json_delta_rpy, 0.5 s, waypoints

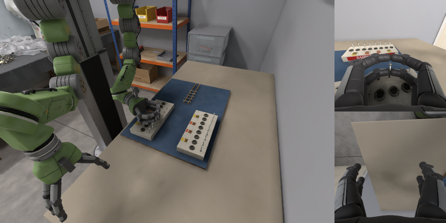R 403 -502 91, 18 0 -98, 0 100 0, 126, tips 18 -74 147, 18 74 147, -18 74 147, -18 -74 147. L 447 -162 74, 96 -25 -11, -25 -97 0, 0, tips 18 7 130, 18 -6 130, -18 -7 131, -18 7 131. Base. Camera 708 -557 516, -35 67 -66, 90 44 -3

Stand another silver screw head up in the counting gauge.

{"left": {"position": {"x": -1.5, "y": 0.9, "z": -7.8}, "thumb": {"thumb_x": 0.0, "thumb_y": -1.7, "thumb_z": -1.0}, "index": {"index_x": 0.0, "index_y": 2.8, "index_z": -1.7}, "middle": {"middle_x": 0.0, "middle_y": 3.5, "middle_z": -2.2}, "ring": {"ring_x": 0.0, "ring_y": -3.7, "ring_z": -2.4}}, "base": {"forward": 0.0, "left": 0.2, "turn_left": 0.0}}
